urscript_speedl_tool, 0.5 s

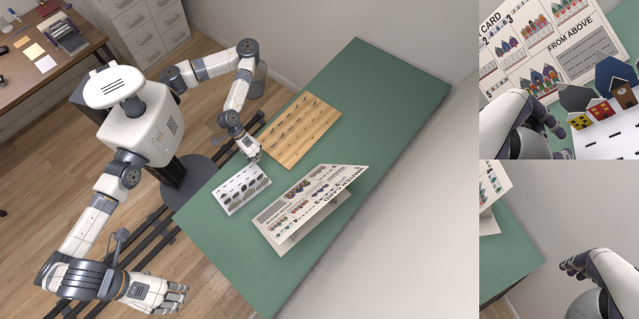R -257 712 -52, 0 100 0, 95 0 -32, 96, tips 15 -12 123, 21 106 124, 4 106 125, -13 107 122, -28 104 102. L -23 975 413, 10 99 -13, -72 16 68, 4, tips 15 -33 124, 16 -60 126, 6 -43 74, -10 -40 66, -21 -39 59. Base. Camera 1877, -7 92 39, 100 8 0

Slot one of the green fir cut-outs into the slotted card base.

speedl(in_tool([0.000, 0.000, 0.000, 0.00, 0.00, 0.00]), a=5) # right
rq_move(0) # right
set_thumb([0.000, 0.000, 0.000]) # right
set_index([0.000, 0.000, 0.000]) # right
set_middle([0.000, 0.000, 0.000]) # right
set_ring([0.000, 0.000, 0.000]) # right
set_little([0.000, 0.000, 0.000]) # right
speedl(in_tool([-0.235, -0.003, -0.005, -0.02, -0.02, -0.04]), a=5) # left
rq_move(244) # left
set_thumb([0.000, 0.000, 0.000]) # left
set_index([0.000, 0.000, 0.000]) # left
set_middle([0.000, 0.000, 0.000]) # left
set_ring([0.000, 0.000, 0.000]) # left
set_little([0.000, 0.000, 0.000]) # left
set_base([0.000, 0.000, 0.000])
